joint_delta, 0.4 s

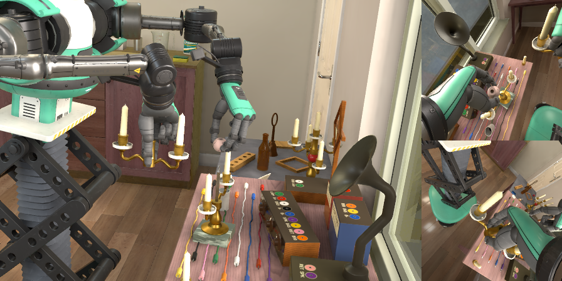R joints 104 84 -97 121 117 -79 -67, 353 -268 315, 1 -15 -99, -20 97 -14, 17, tips 15 29 124, 24 61 126, 7 62 126, -10 43 55, -22 42 51. L joints 97 20 -92 92 84 -58 43, 475 -108 310, -29 -10 -95, -78 60 17, 26, tips 15 -26 124, 23 -66 125, 7 -67 125, -10 -43 56, -22 -42 51. Torso joints 245. Base. Camera 646 -1241 703, -16 93 -32, 98 19 6

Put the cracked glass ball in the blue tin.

R502499501503500499505485t502513496i498493498m500492497r500500500l501500501 L500504500504500501500485t501490498i499505499m500505498r500501500l501500500 B496546500
